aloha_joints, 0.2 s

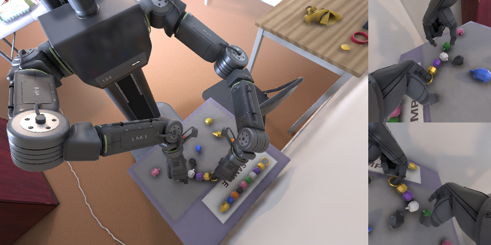R joints 106 7 -128 102 64 -70 130, 515 -22 48, 1 2 -100, 90 -43 0, 26, tips 13 13 104, 13 66 105, 5 37 61, -9 34 52, -18 33 48. L joints 61 27 -64 66 93 -70 -36, 567 85 18, -24 -4 -97, -36 93 5, 27, tips 13 -12 105, 12 -66 106, 5 -37 62, -9 -34 55, -18 -33 50. Torso joints 655. Base. Camera 660 -50 711, -42 19 -89, 57 82 -9
[1.071, 0.471, -1.117, 1.159, 1.624, -1.217, -0.630, 0.33, 0.013, -0.012, 0.105, 0.012, -0.066, 0.106, 0.005, -0.037, 0.062, -0.009, -0.034, 0.055, -0.018, -0.033, 0.050, 1.851, 0.130, -2.238, 1.781, 1.113, -1.228, 2.265, 0.32, 0.013, 0.013, 0.104, 0.013, 0.066, 0.105, 0.005, 0.037, 0.061, -0.009, 0.034, 0.052, -0.018, 0.033, 0.048, 0.655, 0.000, 0.000, 0.000]

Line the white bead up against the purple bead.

[1.071, 0.472, -1.117, 1.161, 1.624, -1.218, -0.629, 0.33, 0.013, -0.012, 0.105, 0.012, -0.066, 0.106, 0.005, -0.037, 0.062, -0.009, -0.035, 0.055, -0.018, -0.033, 0.050, 1.779, 0.211, -2.181, 1.811, 0.913, -1.143, 2.275, 0.33, 0.013, 0.013, 0.104, 0.013, 0.066, 0.105, 0.005, 0.037, 0.061, -0.009, 0.034, 0.054, -0.018, 0.033, 0.049, 0.654, 0.000, 0.000, 0.000]
